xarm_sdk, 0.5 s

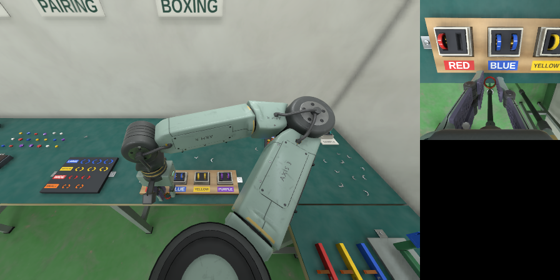R 447 144 45, 0 0 -100, 0 -100 0, 23. Base. Head 0 45. Camera 238 0 505, 71 0 -71, 0 -100 0
arm.set_servo_cartesian([446.9, 144.4, 44.6, 179.8, 0.0, -0.2])
arm.set_gripper_position(165)
base.move(0.0, 0.0, 0.0)
head.move(-0.1, 45.0)

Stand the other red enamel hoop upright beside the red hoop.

arm.set_servo_cartesian([451.6, 144.1, 31.8, 179.9, -0.1, -0.2])
arm.set_gripper_position(151)
base.move(-0.1, 0.0, 0.0)
